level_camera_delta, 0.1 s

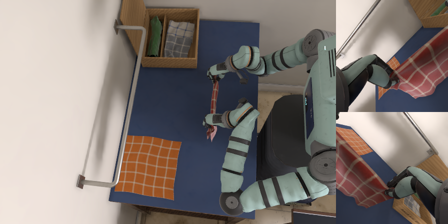R 86 1169 622, -13 99 -2, -99 -13 12, 0, tips 12 30 105, 21 38 104, 5 41 106. L 61 1168 425, -12 99 5, 98 13 -12, 0, tips 12 -29 104, 15 -40 104, 3 -39 105. Base. Camera 1364, -8 92 38, 100 9 0

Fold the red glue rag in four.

R514509514499500493500t503516495i496493496m500494497 L515508513500500493500t502488496i501510495m501504498 B500500500
